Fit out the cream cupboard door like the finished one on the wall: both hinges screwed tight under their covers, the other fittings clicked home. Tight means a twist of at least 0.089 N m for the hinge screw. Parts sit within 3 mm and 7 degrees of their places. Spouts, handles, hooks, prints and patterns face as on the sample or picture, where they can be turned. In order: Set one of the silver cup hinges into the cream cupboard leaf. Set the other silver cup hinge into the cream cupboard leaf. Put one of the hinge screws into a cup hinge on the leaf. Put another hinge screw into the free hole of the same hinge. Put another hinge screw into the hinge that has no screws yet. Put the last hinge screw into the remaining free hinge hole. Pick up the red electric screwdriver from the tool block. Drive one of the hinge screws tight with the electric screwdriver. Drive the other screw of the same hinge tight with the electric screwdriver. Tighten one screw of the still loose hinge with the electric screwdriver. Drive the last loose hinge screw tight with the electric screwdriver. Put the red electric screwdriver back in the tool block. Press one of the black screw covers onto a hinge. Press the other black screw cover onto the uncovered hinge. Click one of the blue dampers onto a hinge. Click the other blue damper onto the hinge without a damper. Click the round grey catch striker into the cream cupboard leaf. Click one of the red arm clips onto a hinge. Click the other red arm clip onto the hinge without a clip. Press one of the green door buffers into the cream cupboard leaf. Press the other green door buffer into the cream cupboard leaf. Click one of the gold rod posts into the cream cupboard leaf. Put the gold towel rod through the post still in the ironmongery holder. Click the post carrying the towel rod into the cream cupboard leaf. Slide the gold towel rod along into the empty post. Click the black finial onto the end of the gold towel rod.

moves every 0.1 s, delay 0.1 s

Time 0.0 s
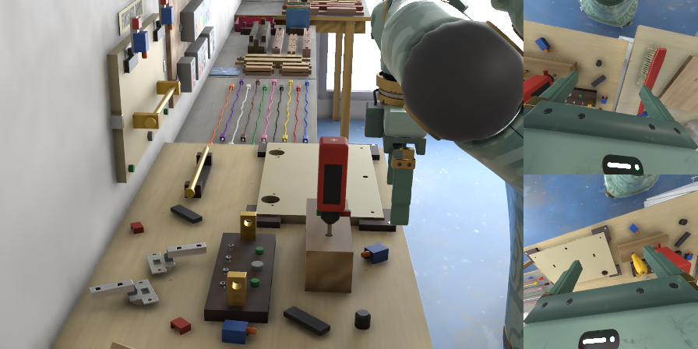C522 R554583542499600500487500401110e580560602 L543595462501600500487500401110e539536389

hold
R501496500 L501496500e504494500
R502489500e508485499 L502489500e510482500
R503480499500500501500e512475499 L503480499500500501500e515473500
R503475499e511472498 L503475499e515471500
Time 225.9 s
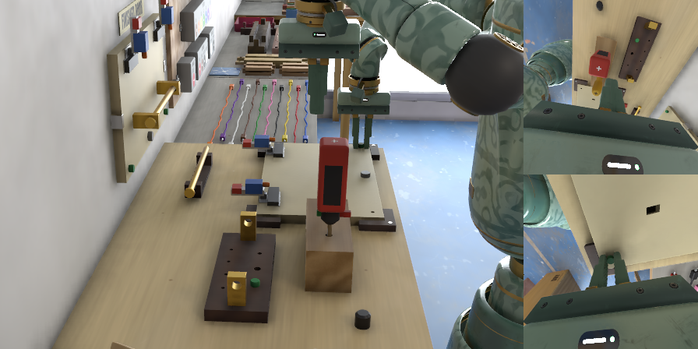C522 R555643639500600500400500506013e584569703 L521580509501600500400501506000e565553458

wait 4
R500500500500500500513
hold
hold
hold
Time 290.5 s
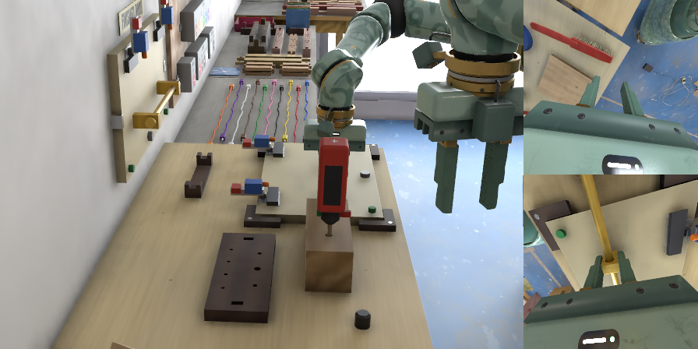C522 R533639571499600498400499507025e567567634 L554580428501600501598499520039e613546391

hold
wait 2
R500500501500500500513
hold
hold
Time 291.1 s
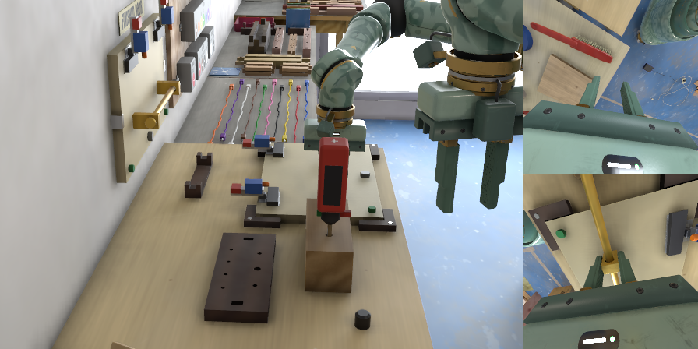C522 R533639571499600498400499506028e567567634 L554580428501600501598499520039e613546391

R500500500
hold
R501499503
R501499508
R502498517501500500500
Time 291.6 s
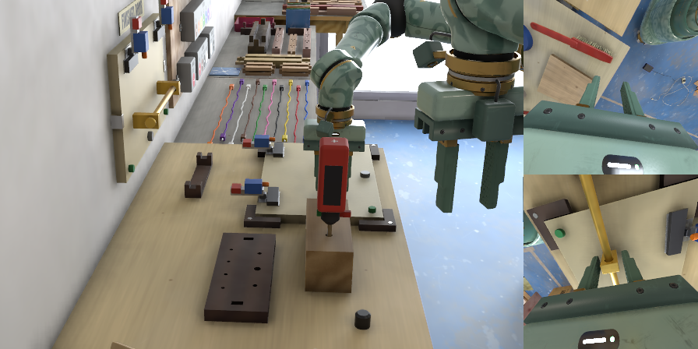C522 R532639571499600498400499507038e567567635 L554580428501600501598499520039e613546392

R503497524
R503497526501500500500
R503498526
R502498519501500500500
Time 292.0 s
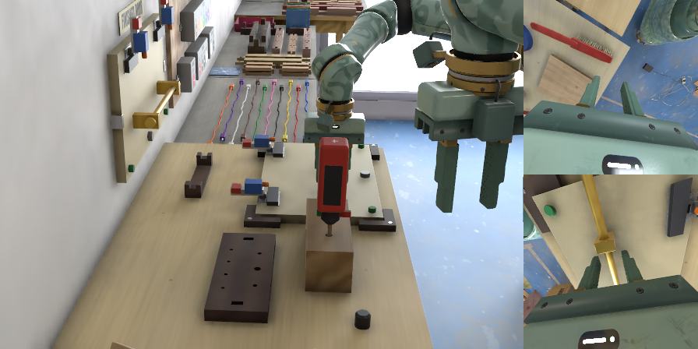C522 R533638581499600499400499507038e573567640 L554580428501600501598499520039e613546391

R501499511
hold
R500499502
hold
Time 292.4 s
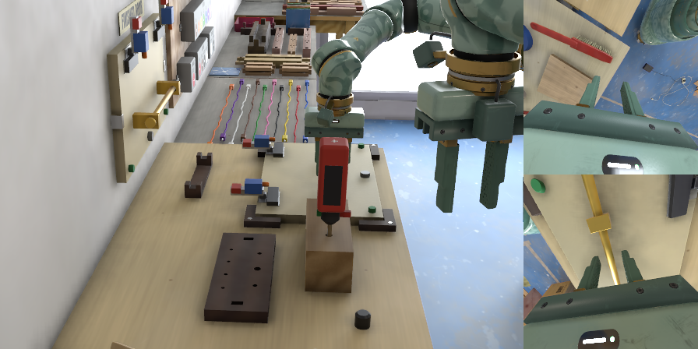C522 R534638586499600500400499507038e577567643 L554580428501600501598499520039e613546391

hold
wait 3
R501500500500500500462
R502500500
R502499504
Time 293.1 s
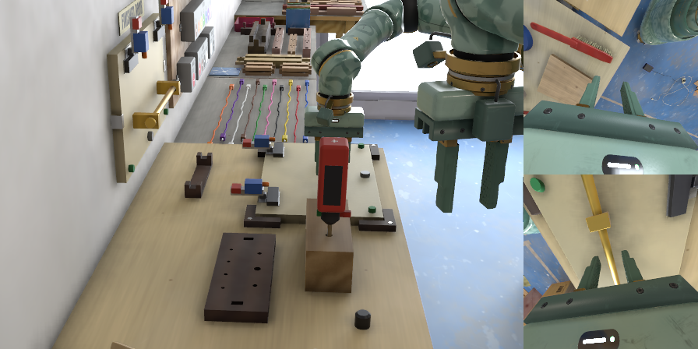C522 R534637587499600500400499507026e577567643 L554580428501600501598499520039e613546391

R502499509
R502499517
R502499525
R503499530
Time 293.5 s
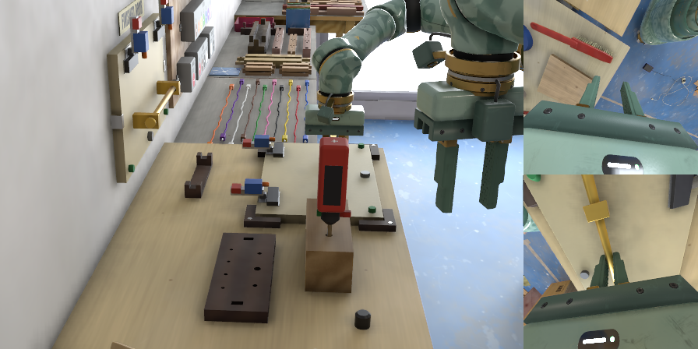C522 R534637591499600500400499507010e580567646 L554580428501600501598499520039e613546391

R503500530
R502500525501499500500
R502499520
R502499515
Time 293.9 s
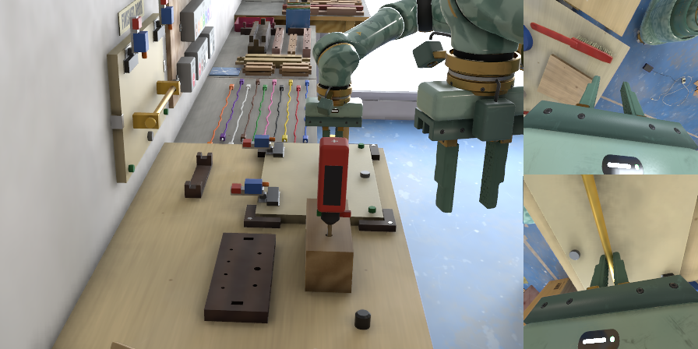C522 R535637603499600501400499506010e588568651 L554580428501600501598499520039e613546391

R502500512
R502500511
R502500510500500500500
R501499510
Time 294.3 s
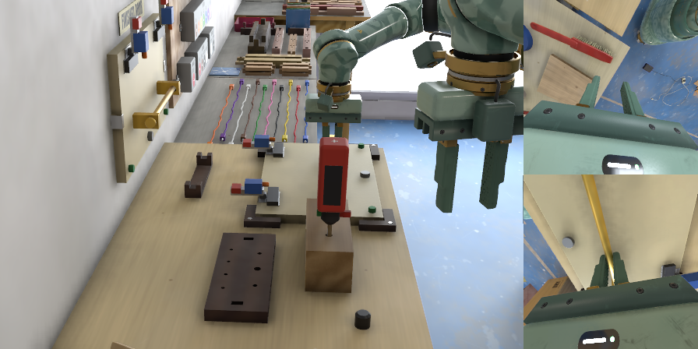C522 R535637609499600501400499506010e592568653 L554580428501600501598499520039e613546391

R501499509
R501499506
R501499504
hold
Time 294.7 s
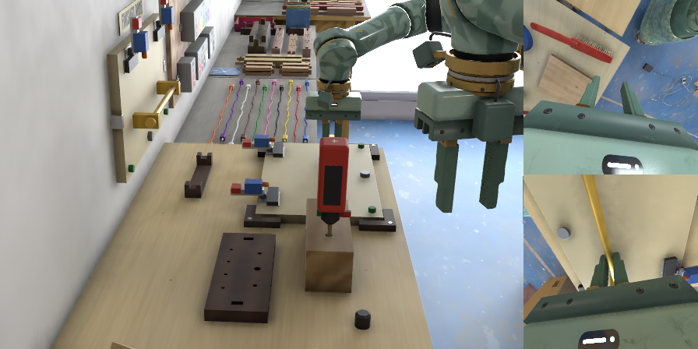C522 R536637613500600501400499507010e595569654 L554580428501600501598499520039e613546391

hold
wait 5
R500499500500500500518
hold
hold
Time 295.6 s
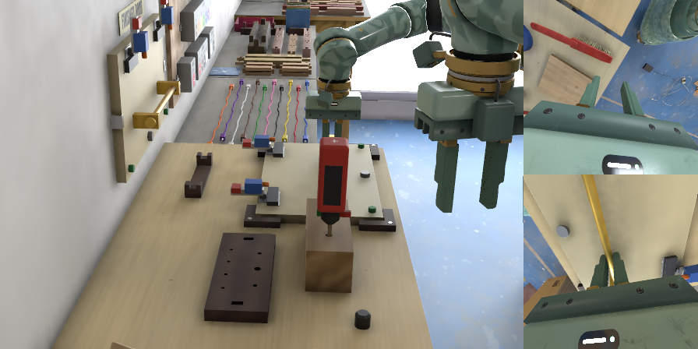C522 R536637614500600501400499507020e595569654 L554580428501600501598499520039e613546391

hold
R501499500
R501498500
R500494500
R500488500
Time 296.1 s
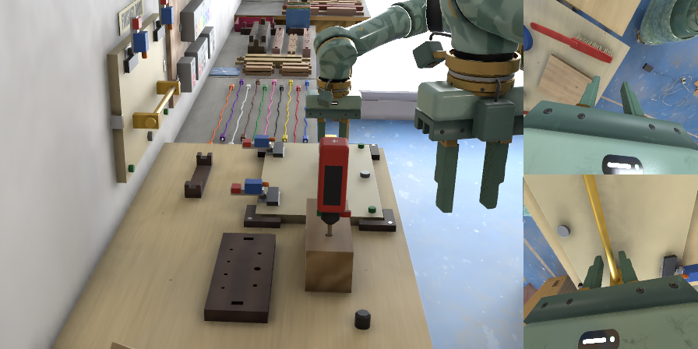C522 R536636614500600501400499507028e595569654 L554580428501600501598499520039e613546391

R502484497500499500500
R503482493500497501500
R505484483500494502500
R509490468501491502500
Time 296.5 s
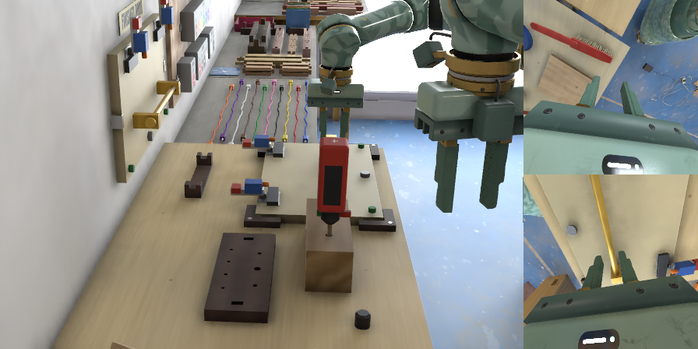C522 R536629611498600501400498503028e596568654 L554580428501600501598499520039e613546391

R512495455501487503500e481491491
R514499445501483503500
R515501440501481504503
R513503438501481504500
